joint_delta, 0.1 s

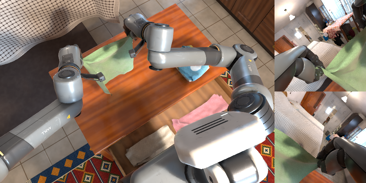R joints 38 49 -36 133 22 -94 63, 554 -128 1115, 25 -1 -97, 97 -2 25, 0, tips 15 48 120, 24 56 125, 6 54 124, -13 50 121. L joints 117 79 -124 135 28 -41 101, 560 90 1118, 29 -11 -95, -92 26 -31, 0, tips 16 -49 120, 24 -56 125, 6 -55 124, -13 -50 121. Torso joints 694. Base. Camera 110 117 1834, 31 -18 -93, -53 -85 -1

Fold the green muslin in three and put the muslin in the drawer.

R497500498505498498502500t505522488i498481491m500491496r500500500 L479530500492464578464500t505478488i498519492m500509496r500500500 B500500500
